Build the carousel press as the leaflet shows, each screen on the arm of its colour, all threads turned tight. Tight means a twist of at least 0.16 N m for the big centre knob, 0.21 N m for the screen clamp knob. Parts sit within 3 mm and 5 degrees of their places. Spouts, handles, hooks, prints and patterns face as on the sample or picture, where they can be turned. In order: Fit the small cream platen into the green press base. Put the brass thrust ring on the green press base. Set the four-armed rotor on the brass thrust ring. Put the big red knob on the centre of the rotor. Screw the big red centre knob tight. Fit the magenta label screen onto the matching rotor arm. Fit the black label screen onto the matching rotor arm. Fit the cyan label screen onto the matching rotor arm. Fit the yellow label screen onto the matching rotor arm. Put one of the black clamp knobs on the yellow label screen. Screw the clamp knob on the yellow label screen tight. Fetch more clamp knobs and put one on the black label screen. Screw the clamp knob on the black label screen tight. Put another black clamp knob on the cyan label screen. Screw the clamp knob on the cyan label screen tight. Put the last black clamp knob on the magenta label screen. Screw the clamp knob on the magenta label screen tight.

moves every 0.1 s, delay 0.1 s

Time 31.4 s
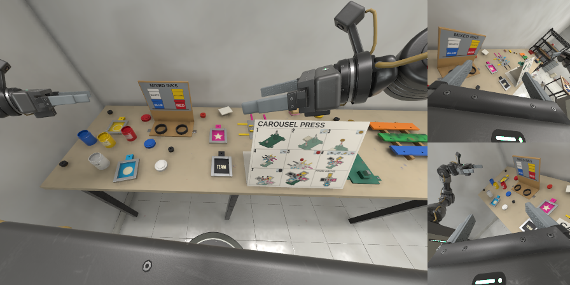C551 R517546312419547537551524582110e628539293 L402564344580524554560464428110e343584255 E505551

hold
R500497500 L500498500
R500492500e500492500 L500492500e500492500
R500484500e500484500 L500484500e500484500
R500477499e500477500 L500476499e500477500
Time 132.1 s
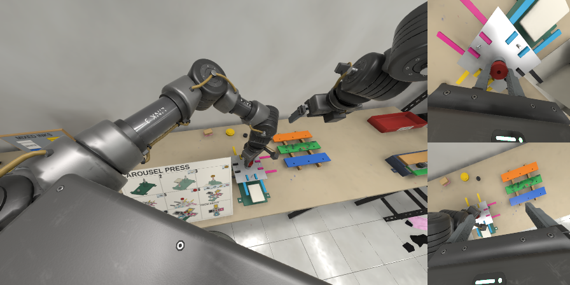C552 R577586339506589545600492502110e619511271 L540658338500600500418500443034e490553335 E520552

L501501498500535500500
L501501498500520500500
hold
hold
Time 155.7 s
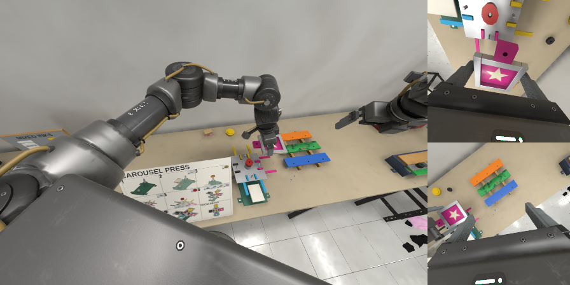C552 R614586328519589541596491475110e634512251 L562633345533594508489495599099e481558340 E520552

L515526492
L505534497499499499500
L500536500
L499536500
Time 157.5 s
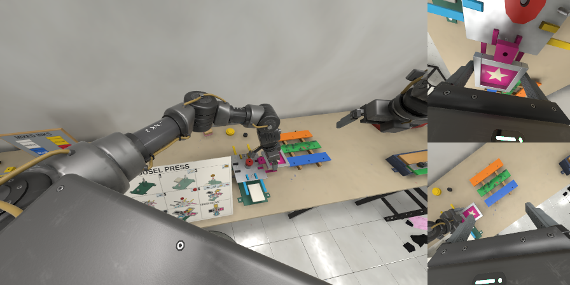C552 R614585328519589541596491475110e634511251 L568657342535594505485501599099e485575335 E520552

L500506500
L500503500
hold
L499500499
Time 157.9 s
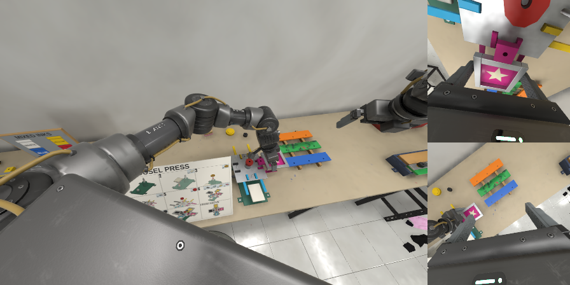C552 R614585328519589541596491475110e634511251 L568660342535594505485501599099e485576334 E520552

hold
hold
L500500500
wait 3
L500503500e503499498
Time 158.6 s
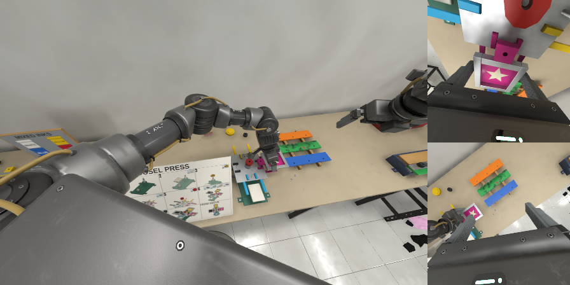C552 R614585328519589541596491475110e634511251 L568660342535594505485501599099e485576334 E520552

L500506500e503499498
L500510500e503504497
L500512499
L500510499
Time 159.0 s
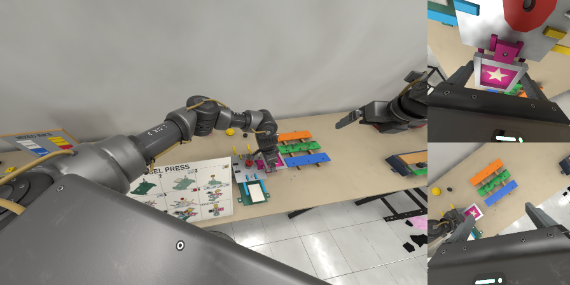C552 R614586328519589541596491475110e634512251 L568664342534594505485501599099e486577334 E520552

L500507500
hold
hold
hold
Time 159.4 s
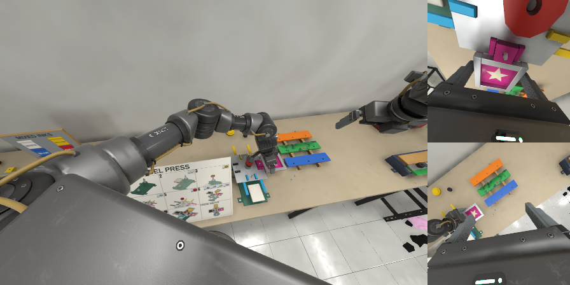C552 R614586328519589541596491475110e634512251 L568666342534594505485501599099e487579333 E520552

L499501500500499500500
hold
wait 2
L500501500500500499511
hold
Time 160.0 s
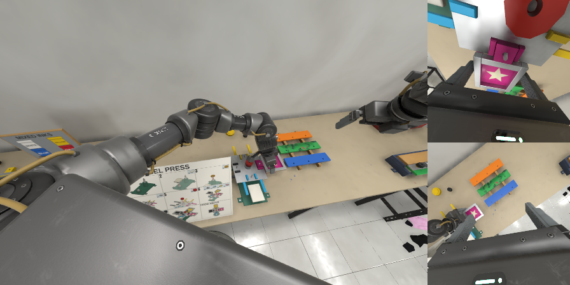C552 R614586328519589541596491475110e634512251 L568666342534594505484501599099e487579332 E520552

hold
L500500500500500500500
L500498500
L500494500
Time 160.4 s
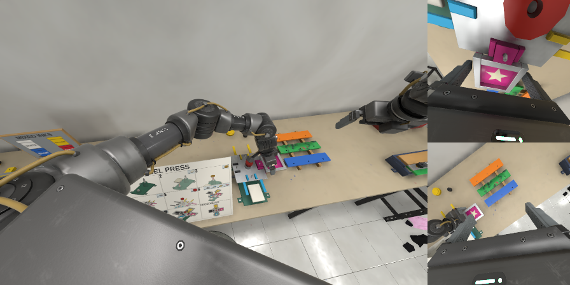C552 R614586328519589541596491475110e634512251 L568666342534594505484501599110e486580332 E520552

L500487500
L500478500501500500500
L499468500503499500500
L499459500506498501500
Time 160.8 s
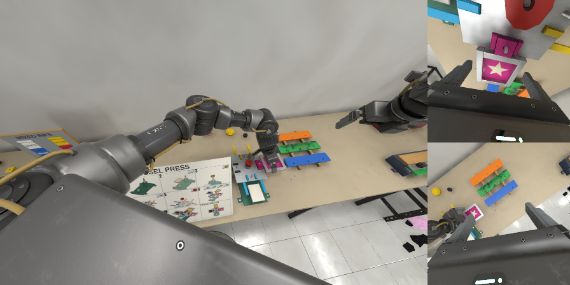C552 R614586328519589541596491475110e634512251 L568658342534594507484499599110e485575335 E520552

L498451501508498501500e499467508
L497445500509498501500e499463507
L496441500508498500500e498461506
Re499498501 L497440499507498499500e497460505
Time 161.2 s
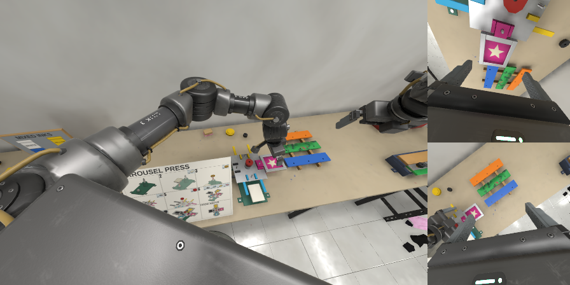C552 R614586328519589541596491475110e634512251 L566636342533592519481487597110e484561338 E520552

L497441499505499497500e495458504
R499500500 L498439498504501496500e492452503
L497441499503501496500e491451501
L498445499502501497500e491451498
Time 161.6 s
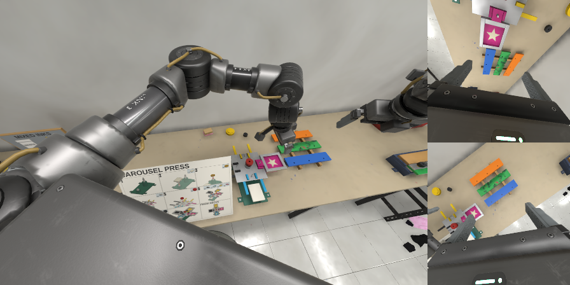C552 R614585328519589541596491475110e634511251 L565611342538589525480482596110e481542339 E520552

L498459498502500498500e494463496
L499469499e496474496
L499483499501500499500e497487498
hold
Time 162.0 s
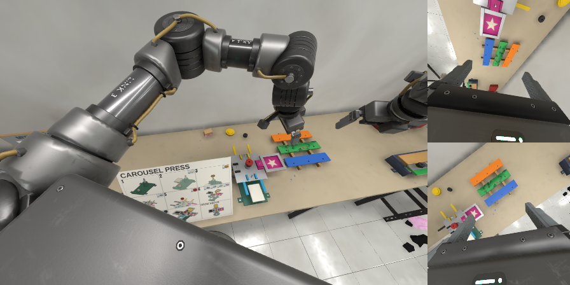C552 R614586328519589541596491475110e634511251 L565598341540588527479480596110e479530338 E520552

hold
hold
L500500500
B499500501
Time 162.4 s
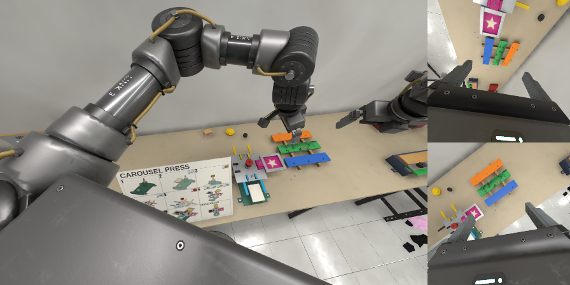C552 R614586328519589541596491475110e634511251 L565598341540588527479480596110e479530338 E520552

B494500507
B484500520
R498499499 L498499499 B472499535
R495497497 L495497497500500500500 B461498549
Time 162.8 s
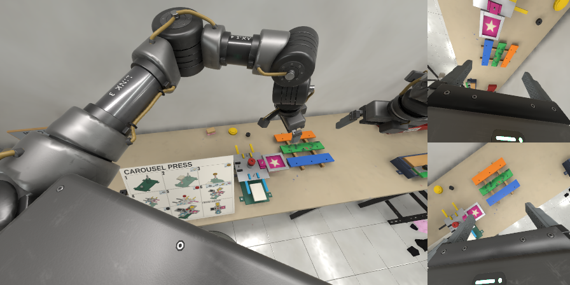C552 R613587328519589541597491475110e632511250 L564599341540588526479480596110e477530336 E520552

L493496496 B452497559
R494496497 L494497497 B445497566
B440496572
R501500499 B439496575
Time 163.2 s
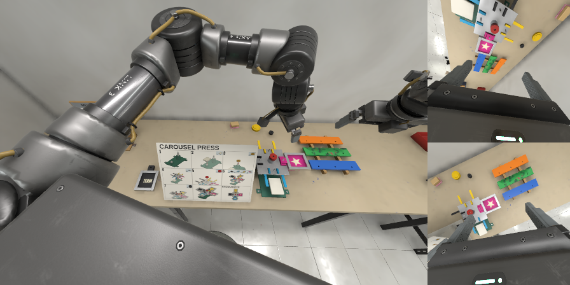C552 R614586328519589541596490475110e635511251 L565598341540588526479481596110e479530337 E520552

B439496574
B442496570
B447497564
R501500500 B455497555
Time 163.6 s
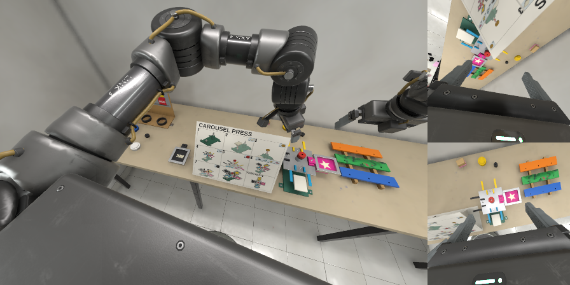C552 R613586329519589541596490475110e636511251 L564598341540588527479480596110e483530341 E520552

B464498544
R504502501 B474499532
L504502502 B485499516
R504502500 L505502501 B497499507
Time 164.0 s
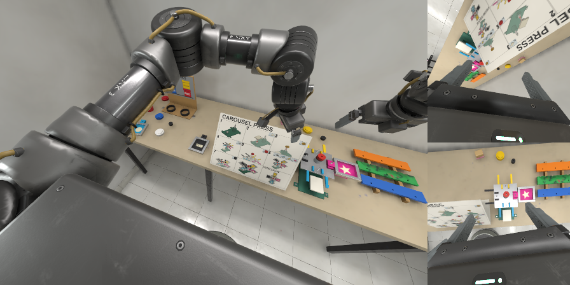C551 R614585329520589541596490475110e635511252 L565598342540588527479480596110e480530339 E520552

B504499509
B507499519
R499501504 L499501503 B510500531
L495499502 B513500540
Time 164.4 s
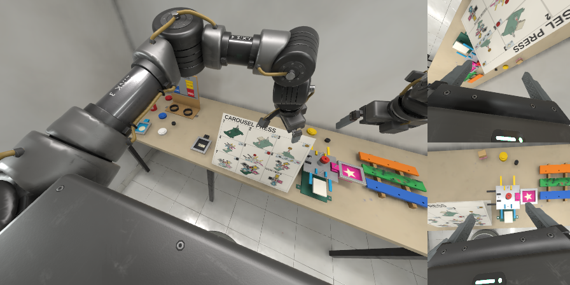C552 R613586328519589541597491475110e633511252 L565598341540588527479480596110e478530338 E520552

L495499502 B516500549
B519500556
R500501501 B522501563
R501501502 L501500501 B524501571
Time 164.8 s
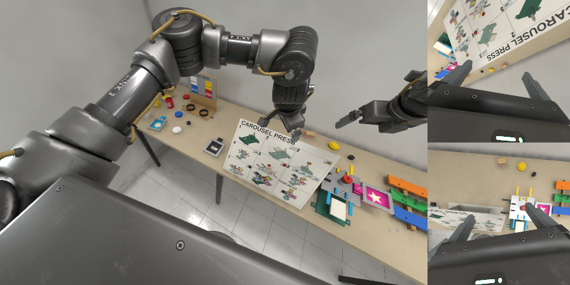C552 R614586328519589541596491475110e634511252 L565598341540588527479480596110e479530338 E520552

L499500501 B526501578
R497499502 B527502581
R496499501 B528502585
B529502588
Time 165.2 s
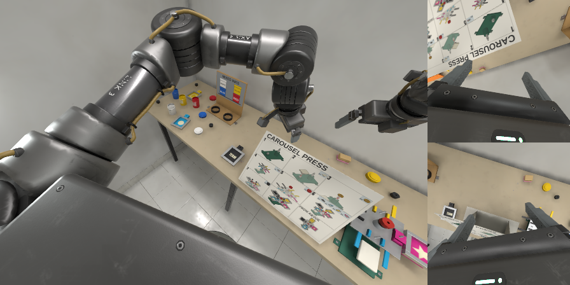C552 R613586329519589541597491475110e634511245 L564598341540588527479480596110e481530337 E520552

B529502587
B530503588
B529503586
B528503581
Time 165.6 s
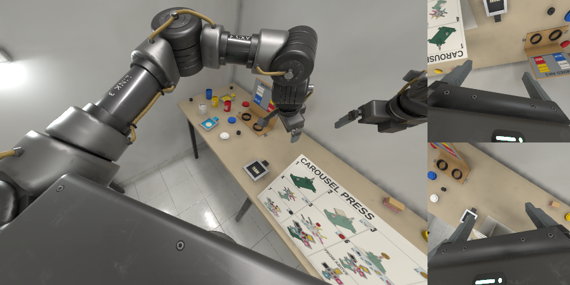C552 R613586329519589541596491475110e634511246 L564598341540588527479480596110e481530337 E520552

B527502577
B525502571
B522502565
B520502558
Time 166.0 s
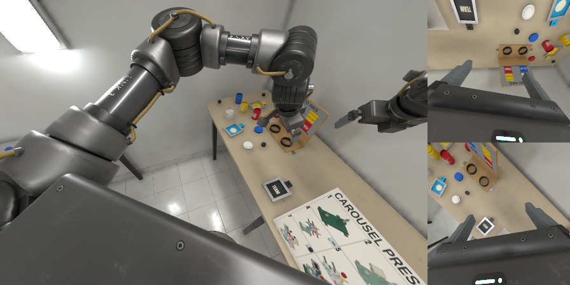C552 R613586329519589541596491475110e634511246 L564598341540588526479481596110e481530337 E520552

R500499498 B517502548
B515501540
R501499498 L501500499 B511501530
R501499497 B508501520
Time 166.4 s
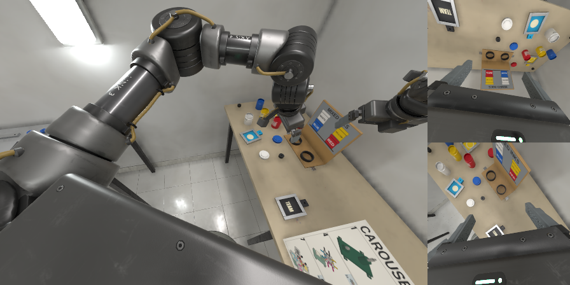C552 R614586328519589541596490475110e634511251 L565598341540588526479481596110e479530337 E520552

L501499497 B504501511
R501499496 L501498496
hold
hold
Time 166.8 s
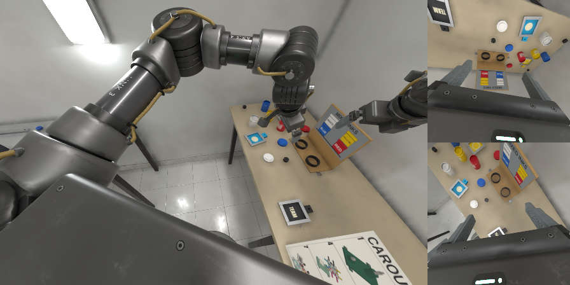C552 R614586328519589541596491475110e634511251 L565598341540588526479480596110e479530338 E520552

hold
hold
R499507498500503501500 B500500500
R498515493501506503500
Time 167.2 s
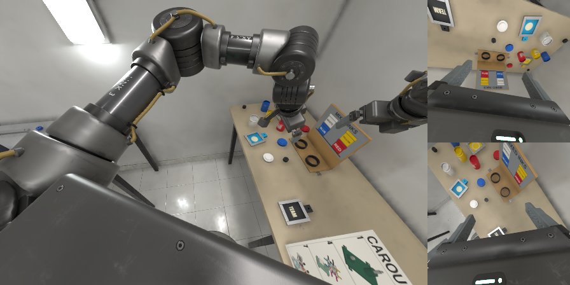C552 R614586328519589541596491474110e634512251 L565598341540588526479480596110e479530337 E520552

R496528487502511505500
R495538483502515507500
R493548479502519509500
R492554477501521510500e509528506
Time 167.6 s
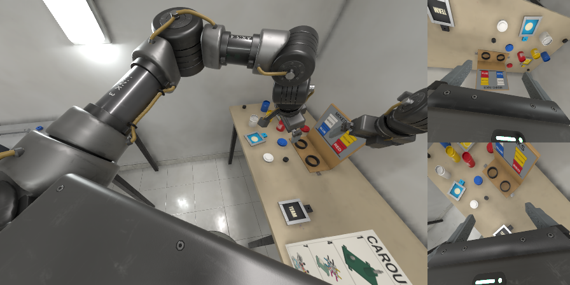C552 R612598323519590540591499459110e637517252 L565598341540588527479480596110e479530338 E520552

R491556475500522511500e507528507
R492556474499522511500e506529507
R491557473498522511500
R491555474498522510500
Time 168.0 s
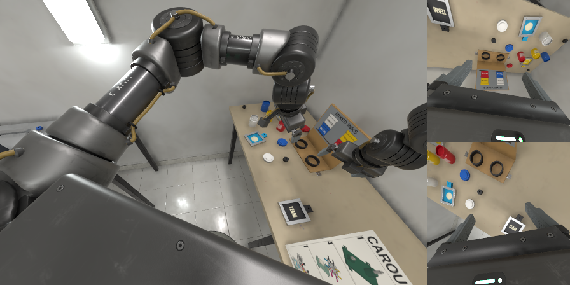C552 R608624311517593533570513430110e640532256 L565598341540588527479480596110e479530338 E520552

R492555474498522510500
R492553475497521511500 L500500500
R492549476495519514500e508535493
R490546478492517518500e509529487
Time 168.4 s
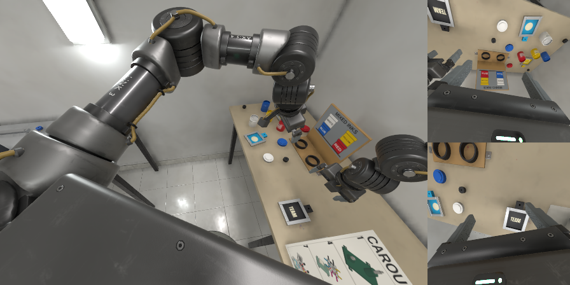C552 R605646301510596524544518412110e643547256 L565598341540588527479480596110e479530338 E520552

R490541479488514522500e510527482 Le500500500
R489537480485511524500
R490535481484510523500
R491534484485508521500
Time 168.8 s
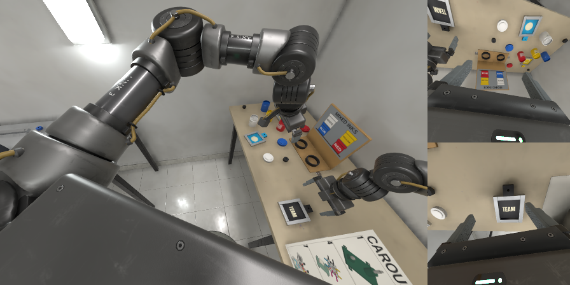C552 R601660294486599508525512404110e645556251 L565598341540588527479480596110e479530338 E520552

R493533488488506516500
R495530493492504510500
R497525496496502505500
R499517499
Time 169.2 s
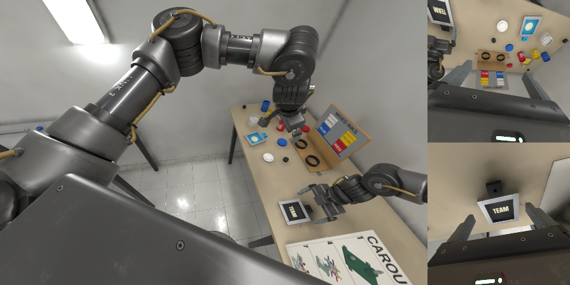C552 R599675289466594495515500401110e644568251 L565598341540588527479480596110e479530338 E520552

R499509499
R500503500
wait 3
R500501500
R500503500
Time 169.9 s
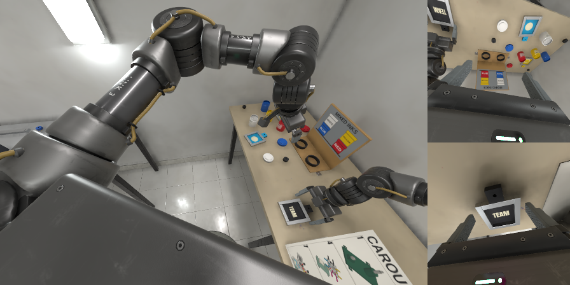C552 R599677289466594495515500401110e643570251 L565598341540588527479480596110e479530338 E520552

R500507500
R500511500
R500512500499500499500
R500511500
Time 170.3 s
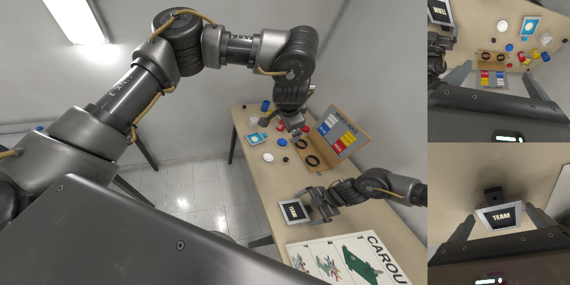C552 R599680289466594495515500401110e643572252 L565598341540588527479480596110e479530338 E520552

R499507500500500500500
hold
hold
R500499499500500500460
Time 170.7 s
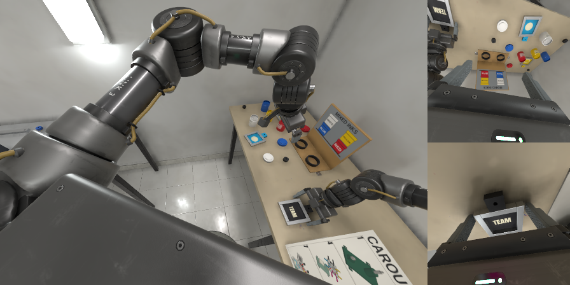C552 R599683289466594495515500401110e642574253 L565598341540588527479480596110e479530338 E520552

R500500500500500500460
R500500500500500500460
R500500500500500500490
R500499500500500500490
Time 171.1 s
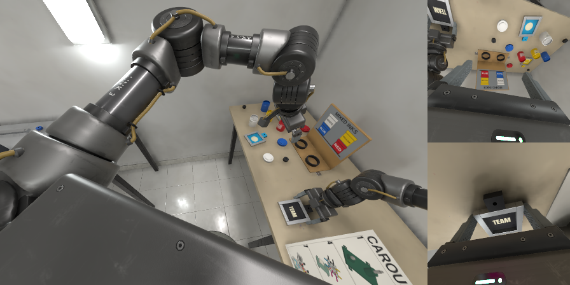C552 R599683289466594495515500401099e642574253 L565598341540588527479480596110e479530338 E520552

R500494500500500500490e501493501
R500486500
R500476500
R499471500
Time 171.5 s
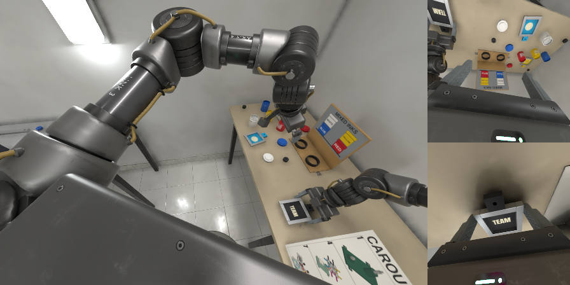C552 R599679289466594495515500401099e642571253 L565598341540588527479480596110e479530338 E520552

R499475500
R500484500
R500492500
hold
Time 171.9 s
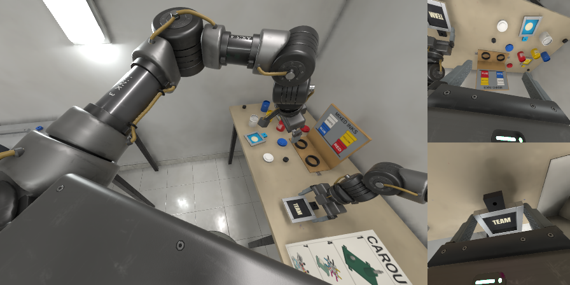C552 R599671289466594495515500401099e644566251 L565598341540588527479480596110e479530338 E520552

hold
hold
R503497501502502497500 L492502502501502501500
R508492502504504492500 L483505505503505503500
R515485504507507486500 L469511510505509505500
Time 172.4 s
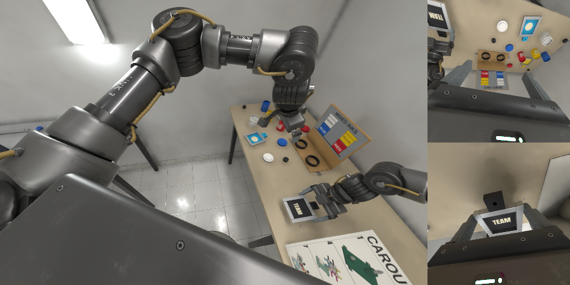C552 R599670289469595497514501401099e645564249 L563599342539588527481479596110e476530339 E520552

R521479506510510481500 L457515513507512507500
R526473508513513478500 L446518517508515510500
R530468508513514478500e504479493 L441519518509517511500e458501514
R534464508512515481500e503476494 L439521519509517512500e454501513
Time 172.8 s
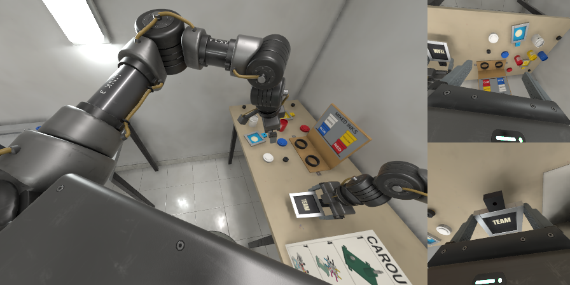C552 R609661292496599514500514401099e648557245 L545605347535589529502469595110e462532345 E520552

R536460508510515485500 L439521519509517512500e454503511
R536458507507515491500 L441520518508517512500e454506509
R536457507505515495500 L442520518507517512500e456506506
R537456507504515499500 L442520518506517513500
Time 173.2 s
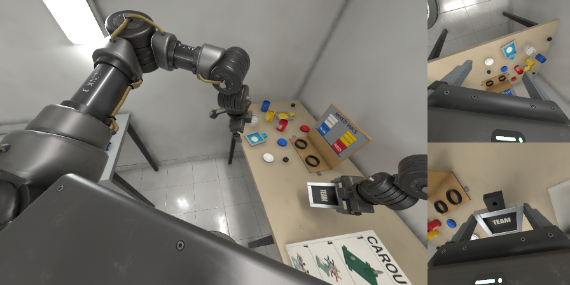C552 R623644295518595525483528405099e649547239 L521613355528590532530460586110e444534348 E520552

R537454507504515500500 L441520518505517513500
R536455506505515500500 L442520517505517513500
R535457506506514499500 L442520517504517513500
R531462506506512498500 L442520518504517513500e458509496
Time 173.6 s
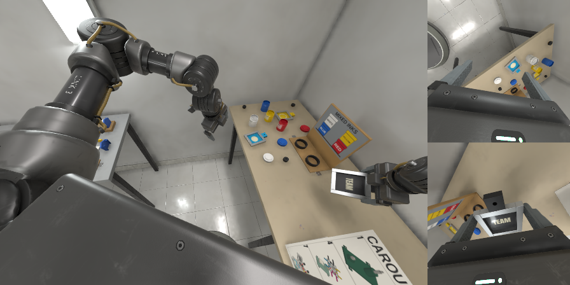C552 R636628297523594526467533412099e651541232 L500620362521592533554461575110e430537349 E520552

R524470505505510498500 L442519519503517513500e456507493
R514483503503506498500 L442520518502518512500e457509491
L443519518502518512500e457510489
R500499501 L443519518502518512500e460510488
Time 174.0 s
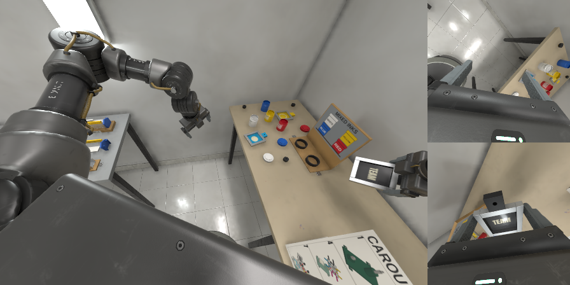C552 R647616299528591529455540420099e651537227 L476628369512594533576470557110e412540347 E520552

R499500500 L443520518502517512500e463511487
L442520518502518512500e463511485
L442520517501518512500e467510485
L442519517501518512500e469509484
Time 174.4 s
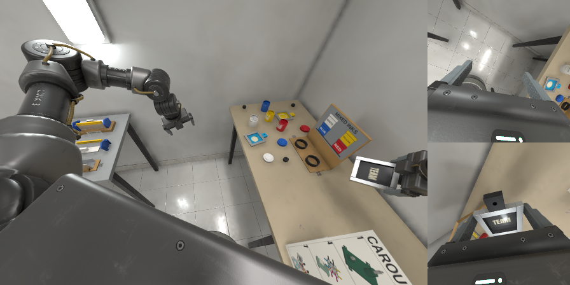C552 R647616299529591529455540420099e651537227 L450638377504594533594485532110e392546339 E520552

L442519518501519512500e471508483
Re499497501 L441520519501519511500e472508483
L441519519500519511500e476510485
L440520519500519512500e477516484
